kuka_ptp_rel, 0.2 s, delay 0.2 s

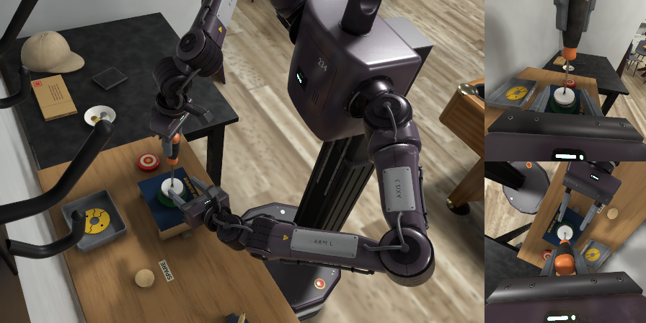R joints 138 -6 -133 85 -45 50 -132, 504 34 271, 1 -1 -100, 71 71 0, 29. L joints 64 69 -95 110 -3 25 -120, 488 86 161, 30 -91 -27, -95 -31 0, 60. Torso joints 791. Base. Camera 681 708 1047, -32 -57 -76, -93 36 12

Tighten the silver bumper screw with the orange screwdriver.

R: PTP_REL {A1 -2.98, A2 1.61, A3 4.28, A4 -1.20, A5 -6.65, A6 -3.15, A7 20.07}
R: GRIP(0.1)
L: PTP_REL {A1 0.00, A2 0.03, A3 -0.01, A4 0.05, A5 0.01, A6 -0.02, A7 -0.01}
